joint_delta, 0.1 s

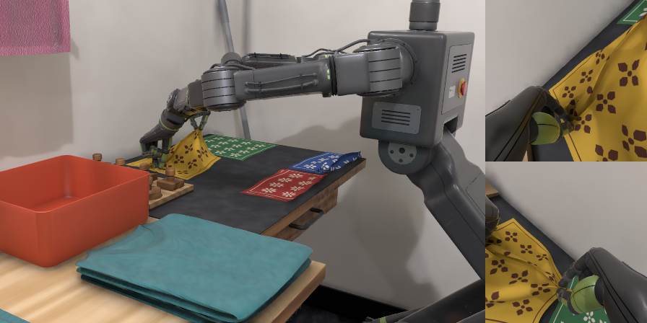R joints 81 3 -79 46 56 -59 36, 689 2 861, 0 1 -100, 98 19 0, 0, tips 16 38 123, 19 53 125, 7 45 63, -10 43 56, -22 42 51. L joints 80 28 -97 61 -117 46 -136, 675 191 776, -1 -1 -100, -100 4 1, 0, tips 16 -48 124, 16 -62 126, 6 -44 71, -10 -40 63, -21 -39 57. Torso joints 343. Base. Camera -342 1244 1201, 55 -79 -27, -82 -57 2

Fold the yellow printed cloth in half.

R500499500499500500499501t500513495i501486494m500500501r500500500l500500500 L498499499498503501497501t501492497i502514495m500500498r500500498l500499498
